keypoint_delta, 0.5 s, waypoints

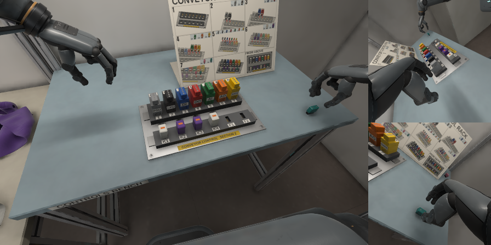R 428 359 380, 1 100 0, -26 0 96, 34, tips 17 21 123, 26 72 125, 6 72 125, -13 40 67. L -227 268 355, -1 100 0, -97 -1 -23, 44, tips 17 -17 123, 26 -77 124, 6 -77 125, -13 -40 67. Base. Camera 1314, 0 79 62, 100 0 0

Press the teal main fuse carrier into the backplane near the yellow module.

R501524500498500510503500492t500504500i500495500m500495500r500499499 L501500500503500501495501499t500500500i500500500m500500500r500500500 B500500500
